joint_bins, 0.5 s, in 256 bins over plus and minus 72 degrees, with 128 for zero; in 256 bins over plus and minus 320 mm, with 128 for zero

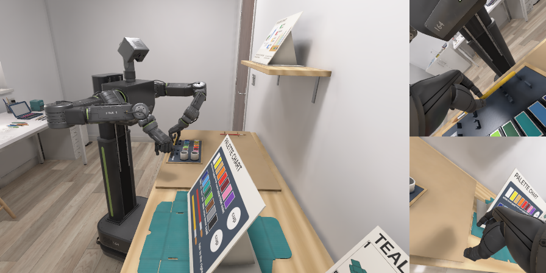R joints 126 86 -124 125 68 -62 45, 462 -341 140, 0 0 -100, 100 1 0, 35, tips 12 7 105, 13 71 105, 5 36 62, -8 33 55, -18 33 50. L joints 94 19 -107 102 129 -69 -90, 341 -16 57, 0 0 -100, 94 35 0, 0, tips 14 -31 105, 14 -48 106, 6 -36 58, -8 -35 51, -18 -33 46. Torso joints 691. Base. Camera 921 -1113 563, -32 88 -36, 94 35 3

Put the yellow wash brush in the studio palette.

128 128 128 128 128 128 128 110 128 128 128 128 128 128 128 128 128 128 128 128 128 128 128 124 128 126 127 124 133 131 2 128 128 128 128 128 128 128 128 128 128 128 128 128 128 128 128 128 128 128
